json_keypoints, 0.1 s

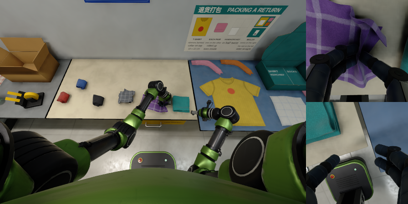R 402 -311 890, 28 0 -96, -26 -96 -8, 55, tips 0 -36 145, 12 36 147, -12 36 147. L 521 -81 818, 1 3 -100, -17 -98 -3, 0, tips 0 11 145, 12 -6 147, -12 -6 147. Base. Head 0 62. Camera 96 -1 1665, 47 0 -88, 0 -100 0
{"right": {"points": [368.6, -311.5, 1005.8, 411.5, -275.1, 893.3, 392.3, -347.5, 887.7], "thumb": [0.0, -36.4, 145.1], "index": [11.5, 35.9, 147.0], "middle": [-11.5, 35.9, 146.7]}, "left": {"points": [520.6, -84.3, 937.8, 519.6, -90.6, 817.6, 523.0, -70.9, 818.2], "thumb": [0.0, 10.7, 145.0], "index": [11.5, -5.9, 146.6], "middle": [-11.5, -6.2, 146.9]}, "base": [0.0, 0.0, 0.000], "head": [0.000, 1.084]}

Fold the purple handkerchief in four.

{"right": {"points": [369.1, -311.5, 1005.7, 411.9, -275.3, 893.2, 392.7, -347.5, 887.6], "thumb": [0.0, -36.2, 145.1], "index": [11.5, 35.8, 147.0], "middle": [-11.5, 35.5, 146.7]}, "left": {"points": [521.8, -74.4, 947.9, 519.4, -85.8, 828.1, 523.2, -66.1, 827.8], "thumb": [0.0, -5.0, 137.6], "index": [11.5, 6.1, 140.4], "middle": [-11.5, 6.9, 140.7]}, "base": [0.0, 0.1, 0.000], "head": [0.003, 1.083]}
